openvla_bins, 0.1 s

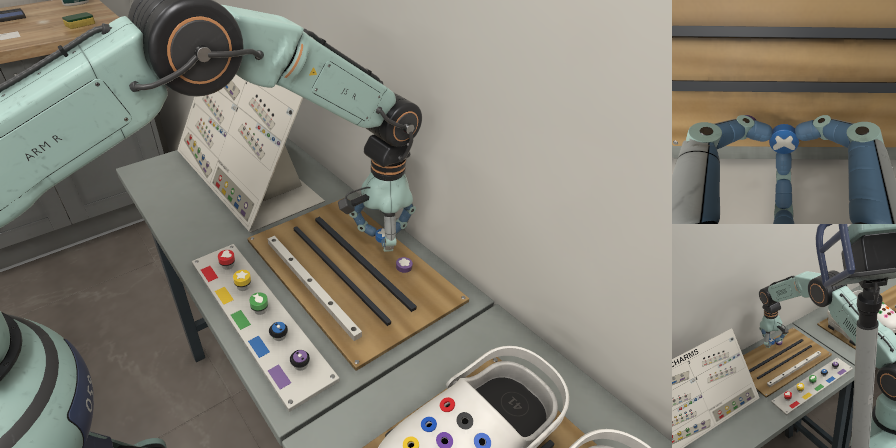R 92 26 922, 2 78 63, -8 -62 78, 28, tips 0 -23 132, 20 11 132, -19 10 132. Base. Camera 640, -2 -78 -63

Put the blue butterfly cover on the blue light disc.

117 135 119 128 126 128 45 128 128 128 128 128 128 128 128 128 128 128 128
